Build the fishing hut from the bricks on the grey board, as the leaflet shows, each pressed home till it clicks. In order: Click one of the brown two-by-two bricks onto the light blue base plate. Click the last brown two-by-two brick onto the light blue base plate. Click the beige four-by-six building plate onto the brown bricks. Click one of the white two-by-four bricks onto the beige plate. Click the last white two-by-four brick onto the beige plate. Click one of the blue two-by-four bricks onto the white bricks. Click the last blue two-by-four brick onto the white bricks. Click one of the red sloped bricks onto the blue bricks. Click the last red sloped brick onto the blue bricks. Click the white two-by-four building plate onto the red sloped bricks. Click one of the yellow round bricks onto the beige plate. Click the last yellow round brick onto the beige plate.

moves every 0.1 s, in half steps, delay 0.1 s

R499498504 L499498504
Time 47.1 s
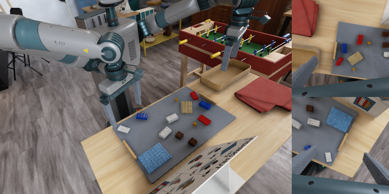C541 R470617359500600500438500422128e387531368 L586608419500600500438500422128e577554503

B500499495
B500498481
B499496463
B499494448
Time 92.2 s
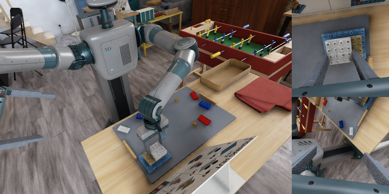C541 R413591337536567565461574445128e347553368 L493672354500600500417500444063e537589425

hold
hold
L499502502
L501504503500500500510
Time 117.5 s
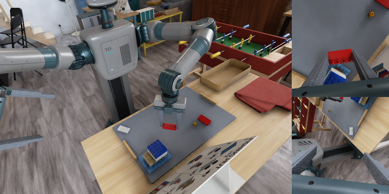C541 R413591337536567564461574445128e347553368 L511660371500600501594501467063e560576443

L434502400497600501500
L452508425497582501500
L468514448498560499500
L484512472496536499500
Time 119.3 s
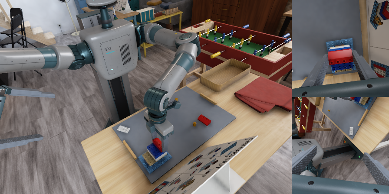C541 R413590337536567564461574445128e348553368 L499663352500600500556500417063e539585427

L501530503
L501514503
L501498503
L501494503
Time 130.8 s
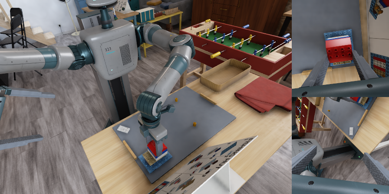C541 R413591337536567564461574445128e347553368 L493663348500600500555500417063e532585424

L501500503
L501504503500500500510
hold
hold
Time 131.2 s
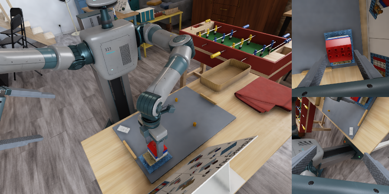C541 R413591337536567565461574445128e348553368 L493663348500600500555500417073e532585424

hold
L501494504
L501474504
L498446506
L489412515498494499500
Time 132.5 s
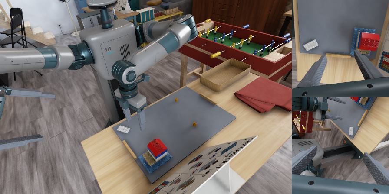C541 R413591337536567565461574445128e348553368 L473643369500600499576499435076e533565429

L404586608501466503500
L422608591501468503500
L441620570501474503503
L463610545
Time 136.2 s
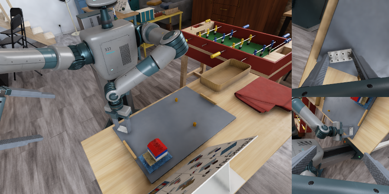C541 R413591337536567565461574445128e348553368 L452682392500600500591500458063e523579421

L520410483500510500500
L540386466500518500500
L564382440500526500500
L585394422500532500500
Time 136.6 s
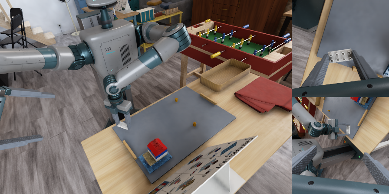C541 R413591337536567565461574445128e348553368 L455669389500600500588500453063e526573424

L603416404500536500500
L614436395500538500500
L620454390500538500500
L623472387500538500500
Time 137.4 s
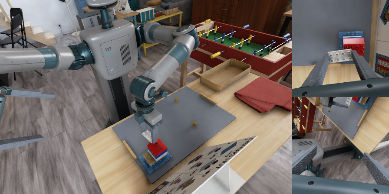C541 R413591337536567564461574445128e348553368 L490653355499600501562502421063e536576427

L532524472496514499500
hold
L505504497
hold
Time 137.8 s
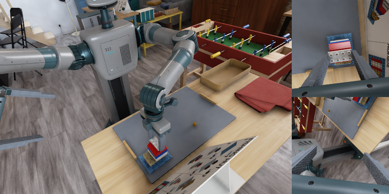C541 R413591337536567565461574445128e347553368 L496657350500600500555500417063e536581426

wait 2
L501502503
L501506503
L501508503
L499508502
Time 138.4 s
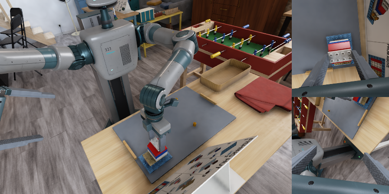C541 R413591337536567565461574445128e348553368 L496658350500600500555500417063e536581426

L499512504
L499518504
L501526504
L501534504
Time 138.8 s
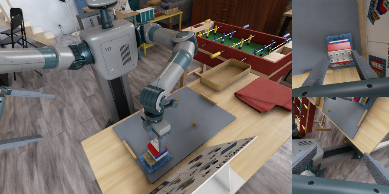C541 R413591337536567565461574445128e348553368 L496659350500600500555500417063e536582426

L501534504
L501526503
L501510503
L501494504
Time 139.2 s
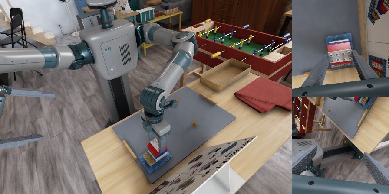C541 R413591337536567564461574445128e348553368 L496660350500600499555499417063e536583426

L501492504
L501490504
hold
hold
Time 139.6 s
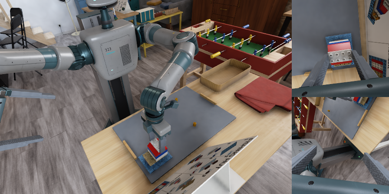C541 R413591336536567565461574445128e348553368 L496660350500600500555500417063e536582426

L499494504
hold
hold
L501502503
L501504503500500500510
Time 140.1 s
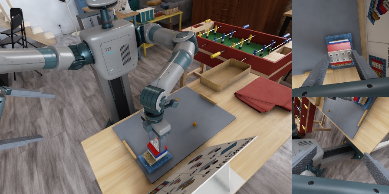C541 R413591337536567565461574445128e348553368 L496659350500600500555500417063e536582426

hold
hold
L499500504
L501496504
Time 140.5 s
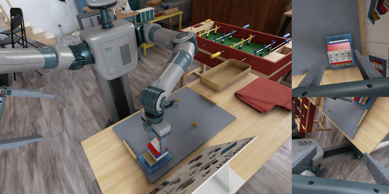C541 R413591337536567565461574445128e348553368 L496660350500600500555500417073e536582426

L501480509e497486501
L507460519
L520448552
L536448588
L550458622
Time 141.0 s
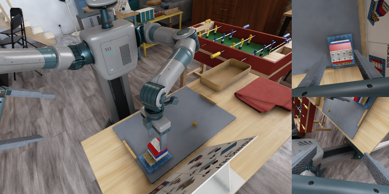C541 R413591337536567565461574445128e347553368 L497655352500600500555500417073e538578427

L557468641
L558480652
L559490656
L559498656e600478602
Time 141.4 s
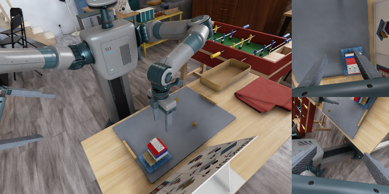C541 R413591337536567565461574445128e348553368 L505650373500600499555499417073e556571441

L559504656
L560510657
L560516657502500501486
L559524654
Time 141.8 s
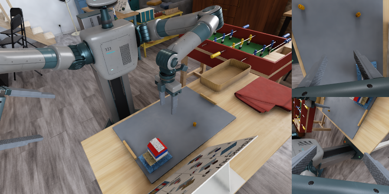C541 R413591337536567565461574445128e348553368 L514650397500600499555499417073e572567459

L558532652502500501486e572516614
L556544649
L556554645504500501485
L550570630
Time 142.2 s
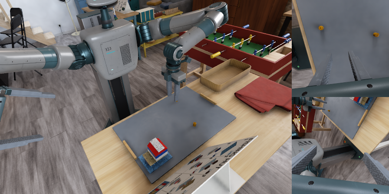C541 R413591337536567565461574445128e348553368 L523655421500600499555499417045e585569478

L542582609
L528582578e528554553
L517570547
L507546523
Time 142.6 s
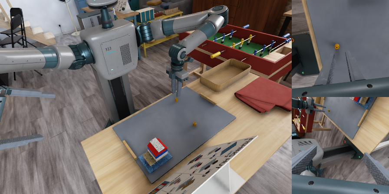C541 R413591337536567565461574445128e348553368 L530667440499600499555500417030e593578494

hold
hold
hold
hold
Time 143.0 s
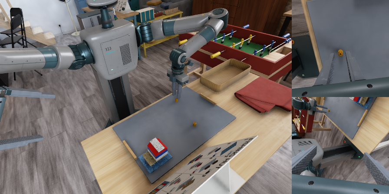C541 R413591337536567565461574445128e348553368 L531673442499600500555500417030e594582495

hold
L499500502
hold
L500500500
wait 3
L501512503
L501526503
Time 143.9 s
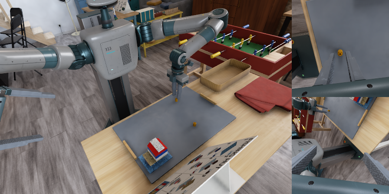C541 R413591337536567565461574445128e348553368 L531673442499600500555500417030e594582495

L501538503
L499540502
L499532502
L499520504
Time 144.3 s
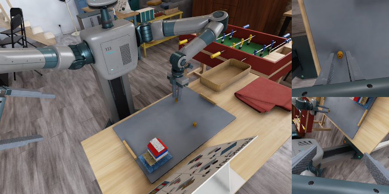C541 R413591337536567565461574445128e348553368 L531678442499600500555500417030e594585494

L499510504
hold
hold
L499500502498500499470
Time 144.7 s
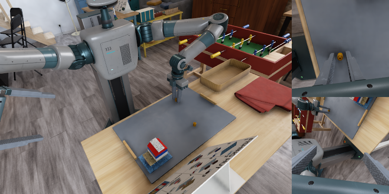C541 R413591337536567565461574445128e348553368 L531681442499600500555500417030e594587493

hold
hold
hold
hold
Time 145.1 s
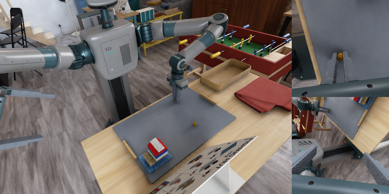C541 R413591337536567565461574445128e348553368 L531681442500600500555500417014e594588493

hold
L501500503
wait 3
L500476500
L499446497e495460503
L491406487e489436496
L483378474e479416485
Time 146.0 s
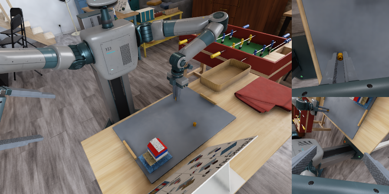C541 R413591337536567565461574445128e348553368 L531677442500600499555499417015e594586494

L471364451e468410463
L459364429e458410441
L447374406502500501500
L439388391
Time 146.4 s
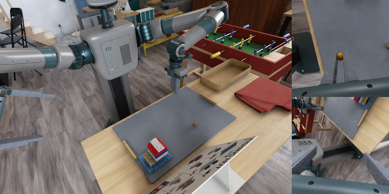C541 R413591337536567565461574445128e348553368 L527656433500600499555500417015e590572490

L433404379
L427418371e416452384
L422434365
L422446361
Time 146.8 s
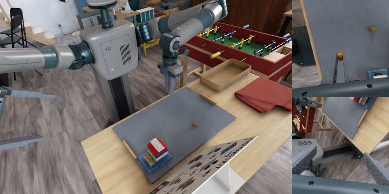C541 R413591337536567565461574445128e348553368 L518642416500600501555501417015e579561473

L418458358
L420468354
L418478351e384506387
L420486352
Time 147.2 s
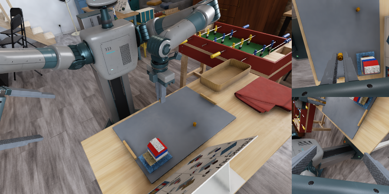C541 R413591337536567565461574445128e348553368 L505634392500600501555501417015e563558453

L420498352
L420510354
L421528356
L427548364
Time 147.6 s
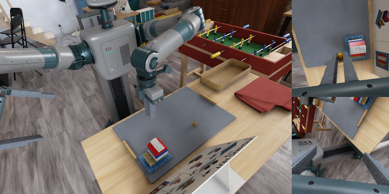C541 R413591337536567564461574445128e348553368 L490633365499600502555502417015e543561436

L446586397
L466622433
L487648469
L499654489
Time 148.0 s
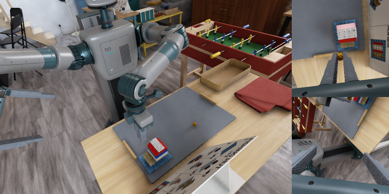C541 R413591337536567565461574445128e348553368 L481644349499600501555502417015e524573423

L503636499
L501608503
L499566504
hold
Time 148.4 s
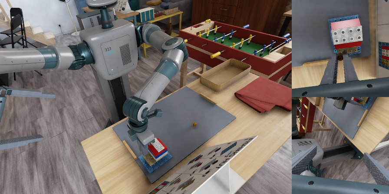C541 R413591337536567565461574445128e348553368 L481668347500600500555501417015e524586420

L501510504
hold
hold
hold
L501502503
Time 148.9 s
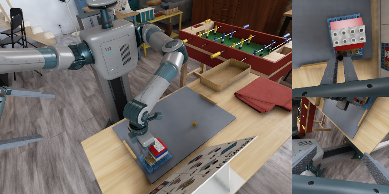C541 R413591337536567565461574445128e347553368 L481671347500600500555500417015e524588420

L501504503
L501506503
L501508503
L501512504
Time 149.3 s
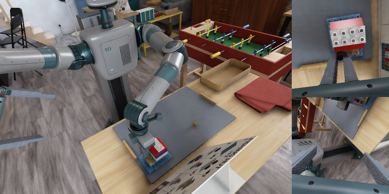C541 R413591337536567565461574445128e348553368 L481672347500600500555500417015e524589420

L501518504
hold
hold
L501510503
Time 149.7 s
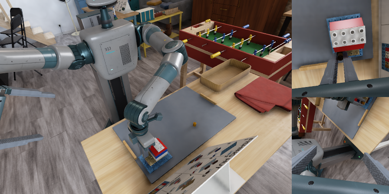C541 R413591337536567564461574445128e348553368 L481672347500600499555500417015e524589420

L501504503e490498497
Le490496497
L501502504
hold
